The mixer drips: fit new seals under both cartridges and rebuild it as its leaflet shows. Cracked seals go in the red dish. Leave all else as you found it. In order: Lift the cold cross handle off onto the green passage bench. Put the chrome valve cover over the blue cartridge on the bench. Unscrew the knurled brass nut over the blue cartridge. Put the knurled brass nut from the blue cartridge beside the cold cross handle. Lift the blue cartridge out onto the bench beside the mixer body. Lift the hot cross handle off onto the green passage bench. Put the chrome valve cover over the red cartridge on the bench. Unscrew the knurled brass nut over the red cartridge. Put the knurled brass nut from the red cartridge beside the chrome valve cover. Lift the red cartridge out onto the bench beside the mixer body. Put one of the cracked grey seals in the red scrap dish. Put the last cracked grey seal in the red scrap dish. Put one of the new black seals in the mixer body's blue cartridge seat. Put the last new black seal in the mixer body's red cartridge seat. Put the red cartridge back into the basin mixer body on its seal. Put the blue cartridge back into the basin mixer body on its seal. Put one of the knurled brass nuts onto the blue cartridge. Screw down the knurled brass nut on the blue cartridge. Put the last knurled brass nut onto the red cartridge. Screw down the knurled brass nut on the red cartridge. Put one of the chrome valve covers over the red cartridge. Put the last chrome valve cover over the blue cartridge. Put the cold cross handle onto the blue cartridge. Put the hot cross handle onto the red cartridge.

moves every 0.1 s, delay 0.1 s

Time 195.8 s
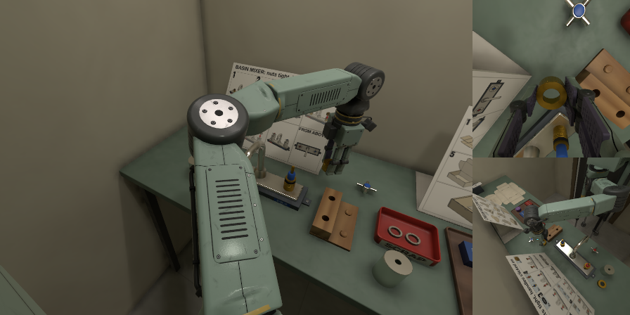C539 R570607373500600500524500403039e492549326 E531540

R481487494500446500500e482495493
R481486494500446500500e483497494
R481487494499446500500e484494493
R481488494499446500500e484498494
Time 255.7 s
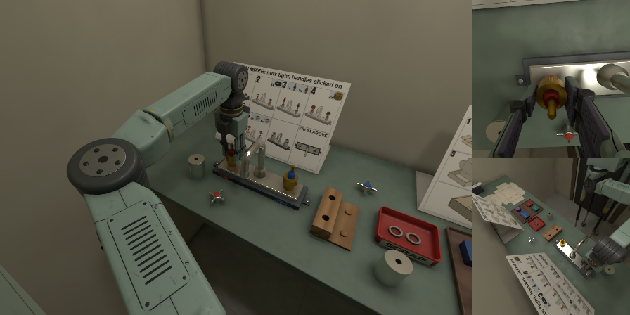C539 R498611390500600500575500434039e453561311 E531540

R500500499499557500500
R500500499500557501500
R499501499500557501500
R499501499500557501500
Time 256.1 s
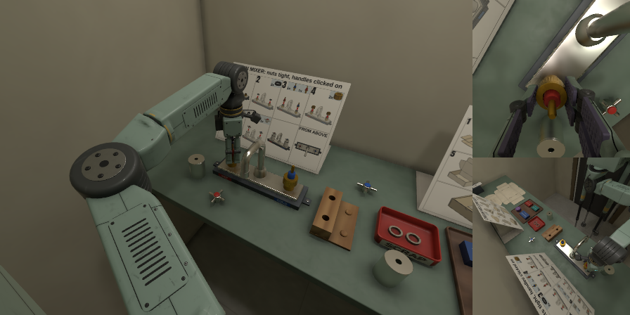C539 R498611389500600500503500400039e453563312 E531540

R499501499500558500500
R499501499500558500500
R499501499500557500500
R499501499500556500500
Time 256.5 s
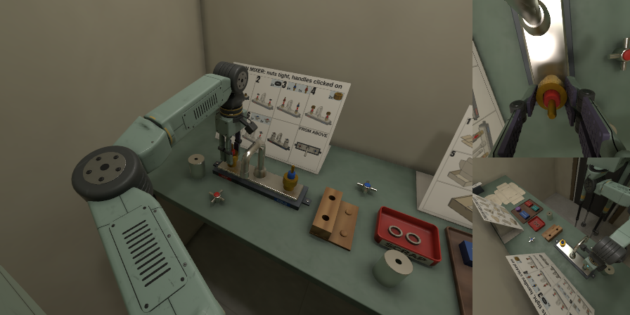C539 R498611389500600500429500430039e453565312 E531540

R499501499500556501500
R499501499500554501500
R499501499500534500500
hold
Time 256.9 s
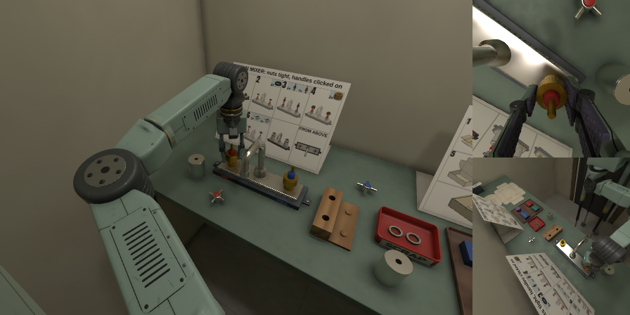C539 R498611389500600500400500501039e453566312 E531540

hold
R499501500500500501500
hold
R499501500500500500514
R499501500500500500509
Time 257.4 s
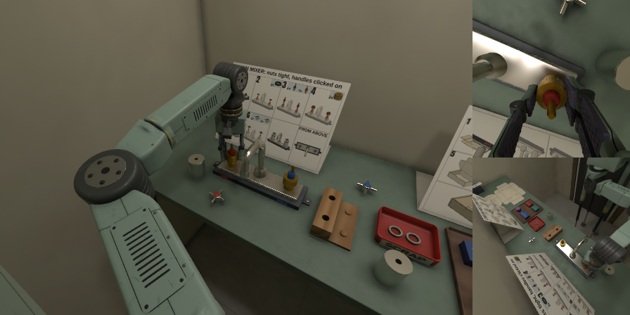C539 R498611389500600500401500514039e453567312 E531540

hold
hold
R501499500500496501500
R501499500500477501500
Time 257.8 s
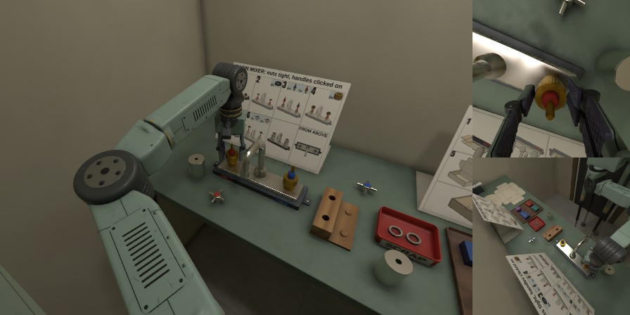C539 R497612389500600500401500514048e453567312 E531540

R500500500500456500500
R500500500500445500500
R500500500500444500500
R500500500500444500500
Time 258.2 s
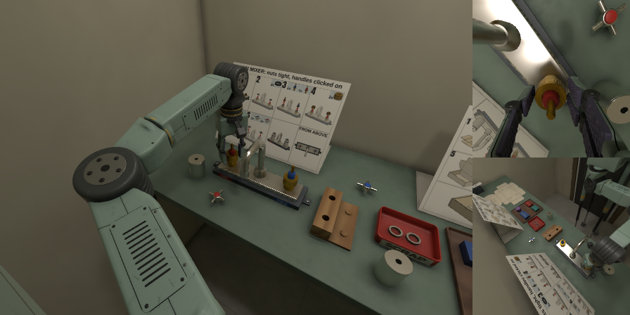C539 R498611389500600500411500454048e453565312 E531540

R499500500500443500500
R499500500500443500500e500499500
R500500500500443500500
R501500500500444500500
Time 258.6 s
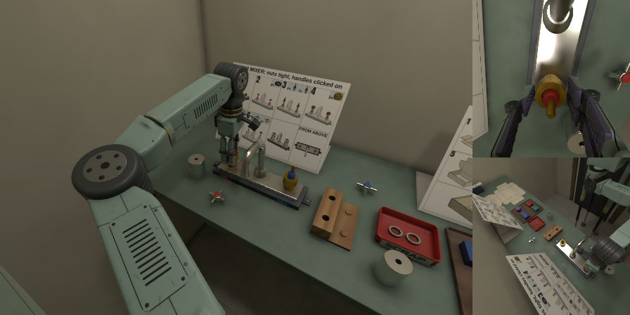C539 R497612389500600500473500404048e453564312 E531540

R500500500501445500500
R500499500501444500500
R500499500500443500500
R500500500500444500500
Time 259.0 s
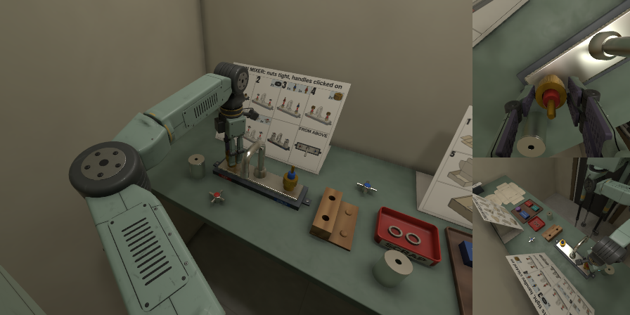C539 R498611389500600500551500414048e453562311 E531540

R500500500500443500500
R500500500500443500500
R500500500500443500500
R500500499500443500500
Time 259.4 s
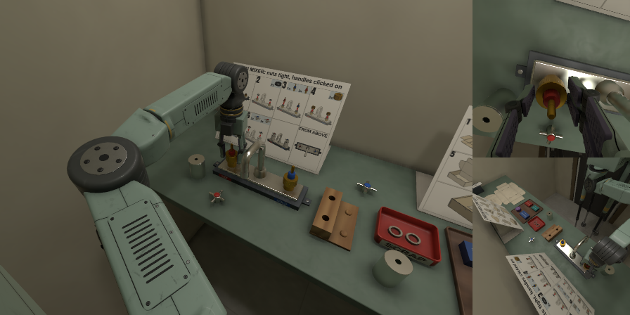C539 R498612389500600499598500479048e454560311 E531540

R500499500501444500500
R500500500501443500500
R500500500500442500500
R500500500500443500500
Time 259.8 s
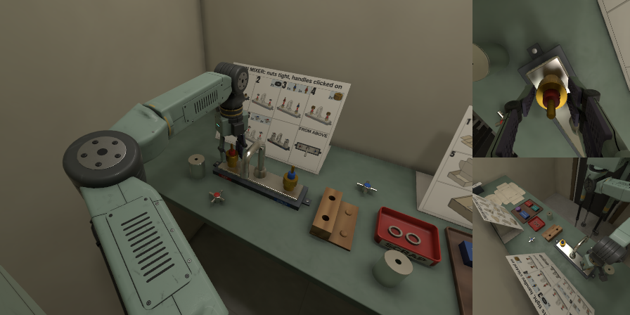C539 R498612389500600500582500557048e454556310 E531540

R500500500500443500500
R500500500500443500500
R500499500500443500500e501494498
R500499500500443500500
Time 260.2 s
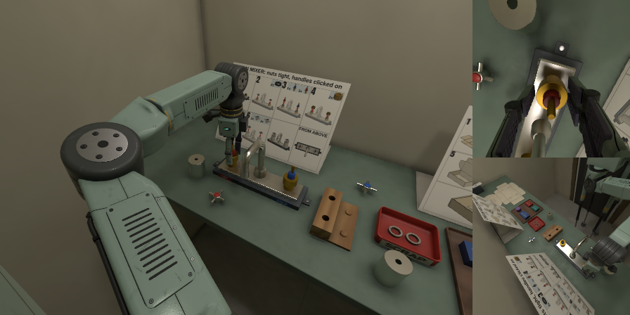C539 R498611389500600500514500599048e455553310 E531540

R500500500500448500500
R500500500500465500500
hold
hold
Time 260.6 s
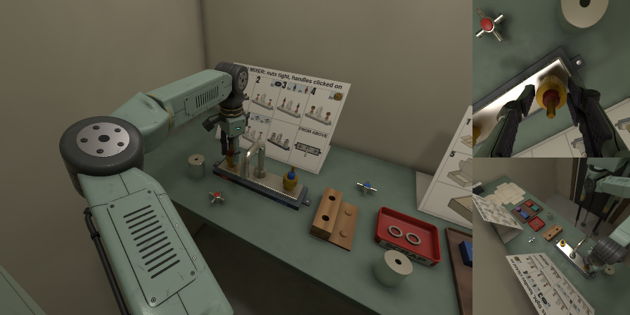C539 R498611389500600500456500590048e456550309 E531540

R500500500500500500477
hold
hold
hold
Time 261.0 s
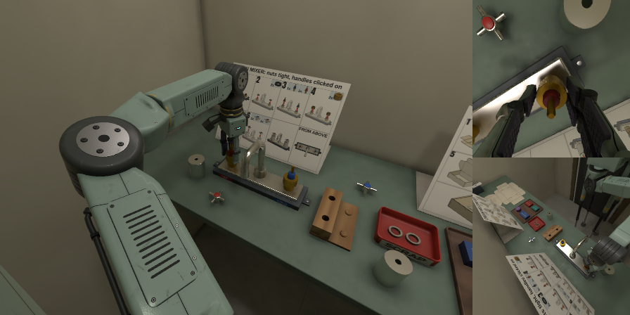C539 R498611389500600500455500590041e456550309 E531540

hold
hold
hold
hold
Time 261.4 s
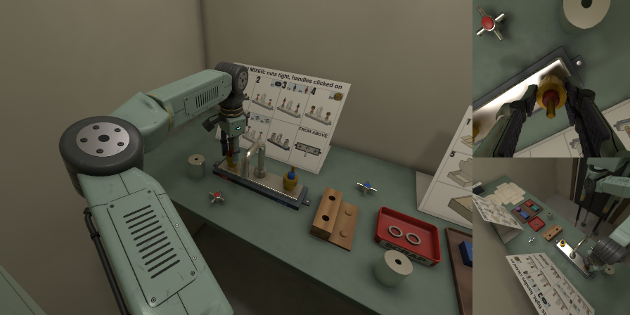C539 R498611389500600500456500590039e456550309 E531540

R500500499500523500500
R500500499500546500500
R500500499500557500500
R500500499500557500500
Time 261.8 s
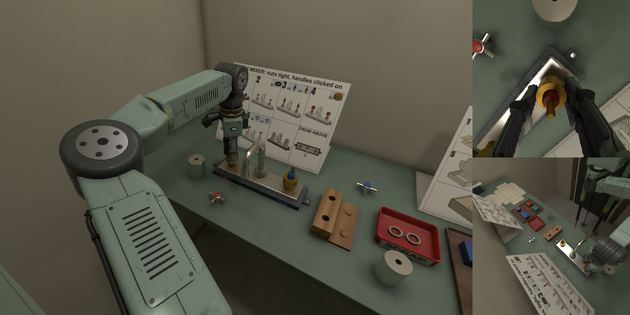C539 R498611389500600500495500600039e455551309 E531540

R500500499500556500500
R500500499500557500500
R500500499499557500500
R500500499499557500500
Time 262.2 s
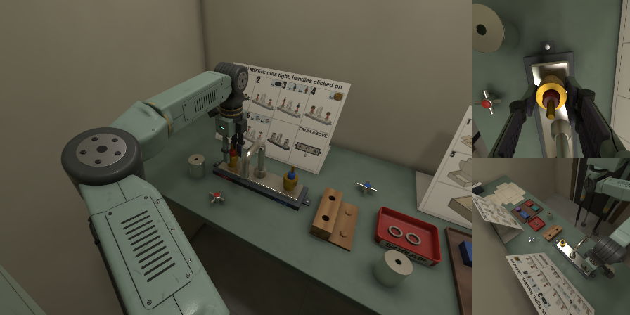C539 R498611389500600500569500572039e454555310 E531540

R500500499499557500500
R500500499499557500500
R500500499499557500500
R500500499500557500500
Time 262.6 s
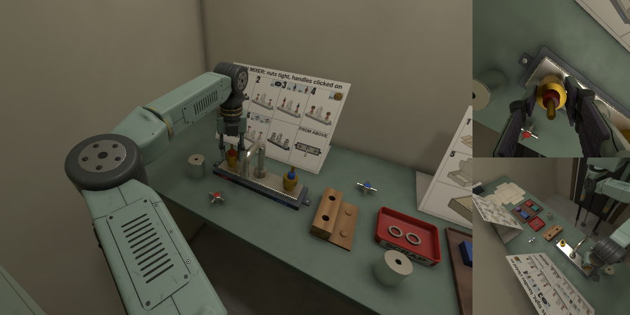C539 R498612390500600500600500500039e454558311 E531540

R500500499500558500500
R500500499500558500500
R499500499500557501500
R499500499500557501500
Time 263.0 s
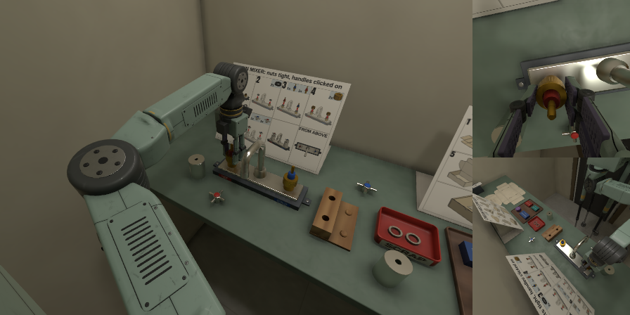C539 R498612389500600500568500427039e453561311 E531540

R499500499500558501500
R499500499500557501500
R499500499500558500500
R499500499500558500500
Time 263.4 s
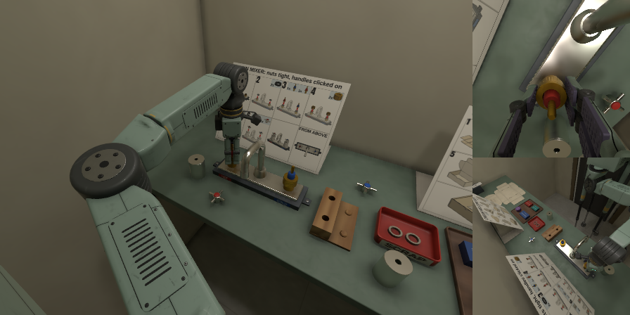C539 R498612389500600500493500400039e453563311 E531540

R499500499500557501500
R499500499500557501500
R499500499500558500500
R499500499500557500500
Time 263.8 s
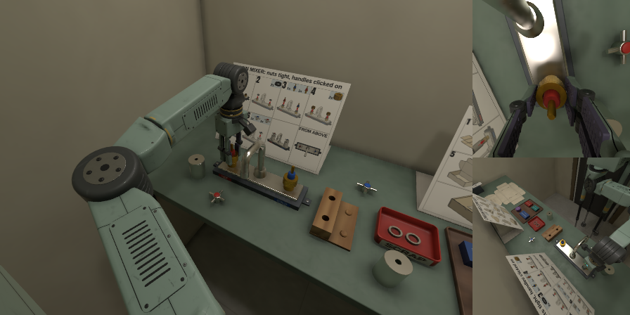C539 R498612389500600500423500436039e453565312 E531540

R499500500500558500500
R499500500500554500500
R499500500500534500500
R500500500500513500500
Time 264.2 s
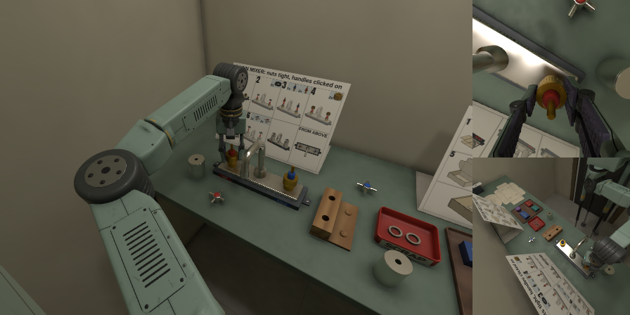C539 R498612389500600500400500509039e453567312 E531540

hold
hold
R500500500500500500514
R500500500500500500509
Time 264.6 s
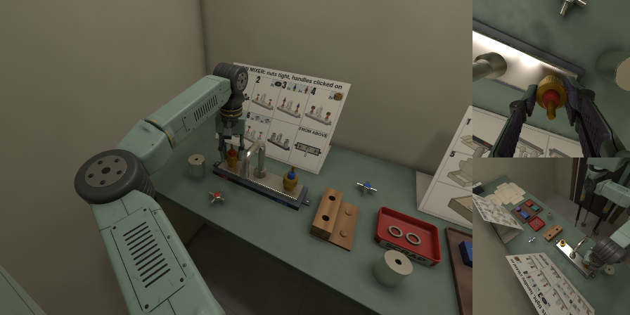C539 R498612389500600500401500513039e453567312 E531540

hold
hold
R500500500500488500500
R500500500500466500500
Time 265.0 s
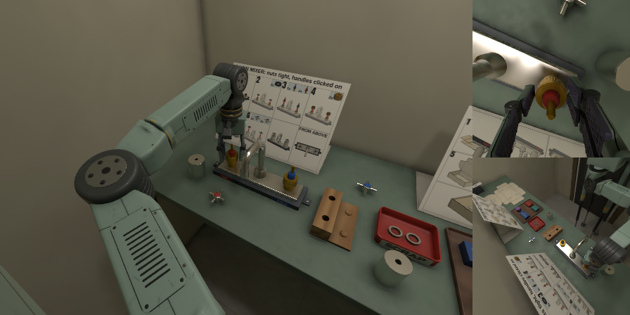C539 R498612389500600500401500512048e453567312 E531540

R500500500500450500500e500500500
R500500500500445500500
R500500500500443500500
R500499500500444500500
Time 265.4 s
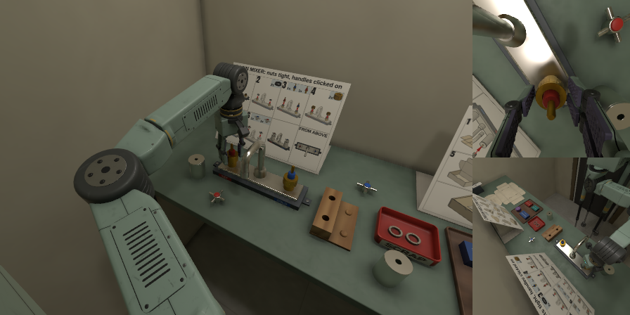C539 R498612389500600500416500445048e453566312 E531540

R500500500500443500500
R499500500500444500500
R499500500500444500500
R500500500500444500500
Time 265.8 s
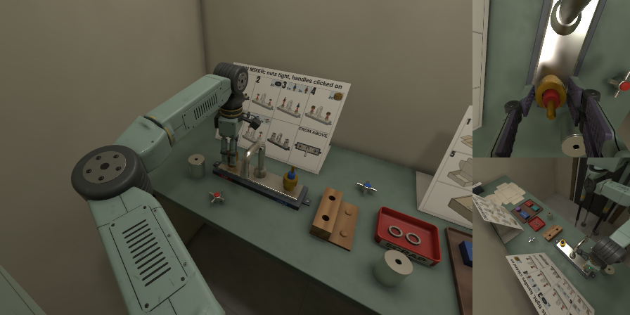C539 R498612389500600500483500402048e453564312 E531540

R500500500500443500500
R500500500500444500500
R500500499500443500500
R500500500500443500500
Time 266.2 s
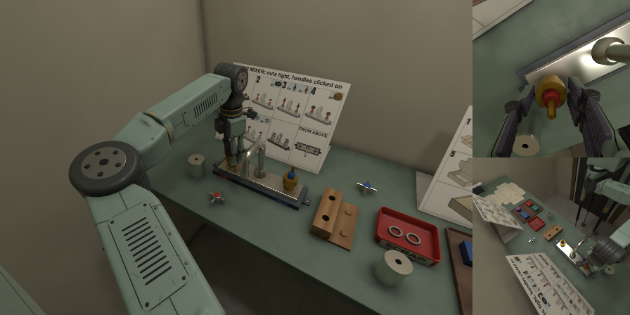C539 R498612389500600500559500419048e453562311 E531540

R500499500500442500500
R500500500500443500500
R500500500500444500500e500497499
R500500500500443500500
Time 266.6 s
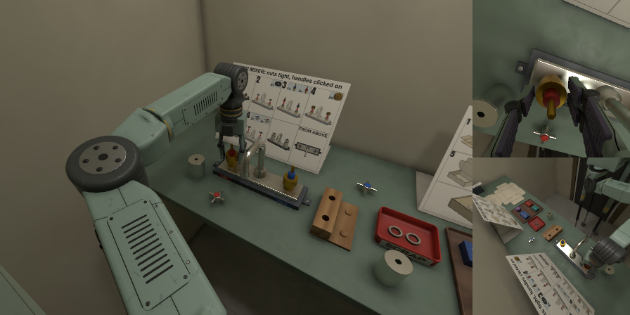C539 R498612389500600500599500489048e454559311 E531540

R500500500500444500500
R500500500500443500500
R500500500500443500500
R500500500500443500500
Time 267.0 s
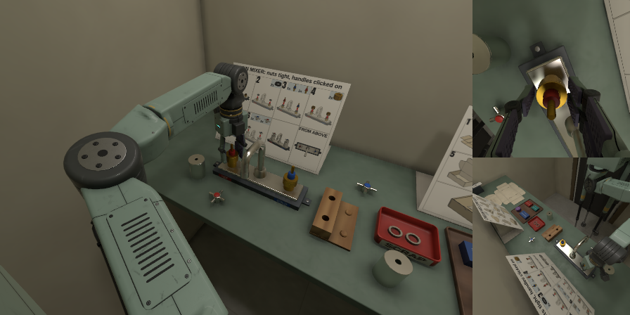C539 R498612389500600500576500565048e454557310 E531540

R500500500500443500500
R500500500500444500500
R500500500500444500500
R500500500500444500500
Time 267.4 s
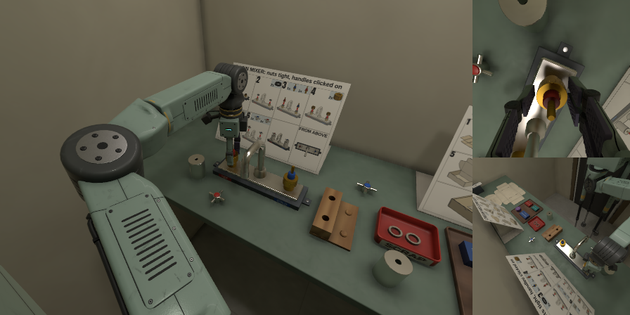C539 R498612389500600500505500600048e455553310 E531540

R500500499500455500500
R500499500500478500500
R500500500500494500500
hold
